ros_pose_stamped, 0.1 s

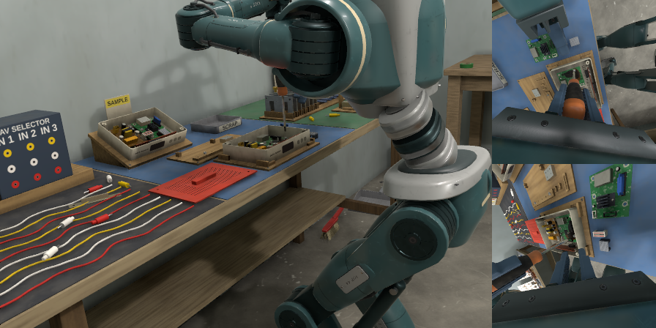R 345 -184 117, 0 67 -74, 0 -74 -67, 19. L 346 -99 191, -1 -1 -100, -86 51 1, 29. Base. Camera -393 971 376, 61 -73 -31, -78 -62 -8
right_pose: {position: {x: 0.3445, y: -0.1836, z: 0.1174}, orientation: {x: -0.934, y: 0.001, z: 0.003, w: 0.358}}
right_gripper: {position: 0.0190}
left_pose: {position: {x: 0.3456, y: -0.0993, z: 0.1913}, orientation: {x: 0.496, y: -0.869, z: 0.000, w: 0.007}}
left_gripper: {position: 0.0288}
base: {forward: 0.0000, left: 0.0000, turn_left: 0.000}

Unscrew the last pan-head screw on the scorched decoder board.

right_pose: {position: {x: 0.3444, y: -0.1833, z: 0.1171}, orientation: {x: -0.934, y: 0.001, z: 0.002, w: 0.358}}
left_pose: {position: {x: 0.3455, y: -0.0983, z: 0.1913}, orientation: {x: 0.288, y: -0.958, z: 0.003, w: 0.009}}
left_gripper: {position: 0.0000}
base: {forward: 0.0000, left: -0.0001, turn_left: 0.000}
